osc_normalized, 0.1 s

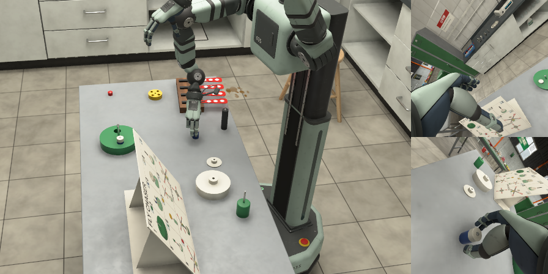R 343 -90 40, 0 0 -100, 52 85 0, 44, tips 12 11 105, 20 68 106, 6 67 105, -9 34 55. L 530 54 539, 0 0 -100, -100 0 0, 81, tips 13 10 103, 18 -89 104, 3 -89 105, -11 -90 102. Base. Camera 1064 1405 1292, -36 -70 -61, -90 43 4

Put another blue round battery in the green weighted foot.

[0.000, 0.000, 0.000, 0.000, 0.000, 0.000, 0.01, 0.000, 0.021, 0.000, 0.000, -0.026, 0.000, 0.000, -0.020, 0.000, 0.000, 0.000, 0.000, 0.000, 0.000, 0.000, 0.000, 0.000, 0.000, -1.00, 0.000, 0.000, 0.000, 0.000, 0.000, 0.000, 0.000, 0.000, 0.000, 0.000, 0.000, 0.000, 0.000, 0.000, 0.000]
